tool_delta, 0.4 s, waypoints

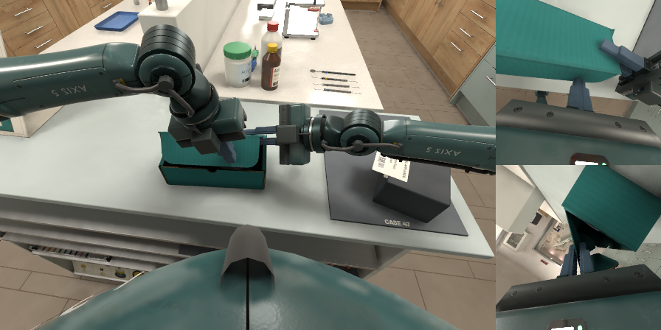R 6 334 360, -87 36 34, 2 72 -70, 7. L -35 325 297, 28 95 16, 96 -27 -8, 0. Base. Head 0 50. Camera 1348, 0 76 64, 100 0 0

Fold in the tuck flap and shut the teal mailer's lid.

R499510500510500484497 L505493527500499500501 B500500500
